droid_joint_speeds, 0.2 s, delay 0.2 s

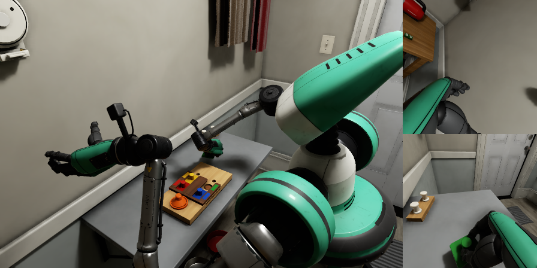R joints 107 20 -125 81 -108 97 8, 588 -226 65, 50 -23 -84, -42 -91 0, 6, tips 15 31 124, 16 59 125, 6 45 63, -10 43 56, -22 41 51. L joints 38 52 13 136 22 -98 140, 493 396 456, 99 -14 -4, -12 -93 35, 96, tips 15 12 123, 21 -106 124, 4 -106 125, -13 -107 122, -28 -104 102. Torso joints 230. Base. Camera -78 595 771, 57 -65 -50, -76 -65 -1

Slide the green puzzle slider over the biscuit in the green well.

[0.19, 0.22, -0.11, 0.64, -0.33, -0.20, -0.15, 1.00, 0.000, 0.000, 0.000, 0.000, 0.000, 0.000, 0.000, 0.000, 0.000, 0.000, 0.000, 0.000, 0.000, 0.000, 0.000, 0.00, 0.00, 0.00, 0.00, 0.00, 0.00, 0.00, 0.00, 0.000, 0.000, 0.000, 0.000, 0.000, 0.000, 0.000, 0.000, 0.000, 0.000, 0.000, 0.000, 0.000, 0.000, 0.000, 0.000, 0.000, 0.000, 0.00]
